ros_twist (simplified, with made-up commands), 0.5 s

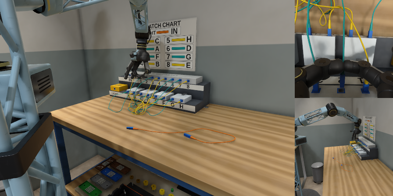R 768 -458 148, -4 11 -99, 77 64 4, 0, tips 0 -12 159, 30 96 176, 0 8 161, -30 95 176. Base. Camera -366 -271 347, 94 -19 -28, -21 -98 -4

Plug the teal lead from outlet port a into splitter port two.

twist: {linear: {x: 0.019, y: -0.022, z: 0.001}, angular: {x: 0.00, y: 0.00, z: 0.00}}
gripper: {position: 0.000}
thumb: {thumb_x: 0.000, thumb_y: 0.000, thumb_z: 0.000}
index: {index_x: 0.000, index_y: 0.000, index_z: 0.000}
middle: {middle_x: 0.000, middle_y: 0.000, middle_z: 0.000}
ring: {ring_x: 0.000, ring_y: 0.000, ring_z: 0.000}
cmd_vel: {linear: {x: 0.000, y: 0.000}, angular: {z: 0.000}}
